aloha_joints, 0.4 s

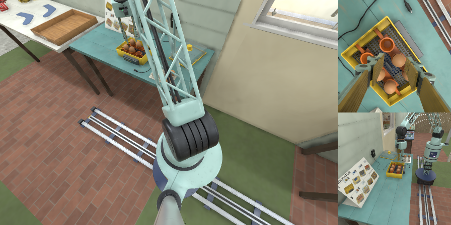R joints 37 46 82 0 51 8, 749 -543 173, 1 0 -100, 71 71 0, 53. Torso joints 164. Base. Camera 13 153 736, 24 -43 -87, -87 -50 0
[0.648, 0.809, 1.431, 0.002, 0.892, 0.136, 0.30, 0.164, 0.000, 0.000, 0.000]

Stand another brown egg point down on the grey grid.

[0.708, 0.719, 1.654, -0.003, 0.769, 0.070, 0.32, 0.164, 0.000, 0.000, 0.000]
